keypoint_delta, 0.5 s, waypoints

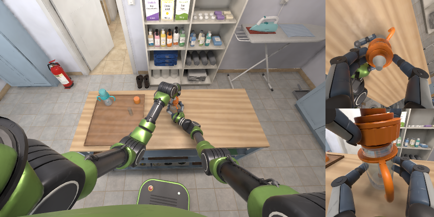R 81 841 573, -21 6 98, 97 -10 21, 51, tips 0 -34 145, 12 33 146, -12 34 146. L 77 762 558, 6 98 17, 60 -17 78, 52, tips 0 35 145, 12 -34 147, -12 -34 146. Base. Camera 907, 0 84 54, 100 0 0

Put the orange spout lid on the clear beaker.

R500500500514498503485501497t500524494i500480495m500479495 L502505500487502488505496511t500477495i500519496m500520496 B500500500
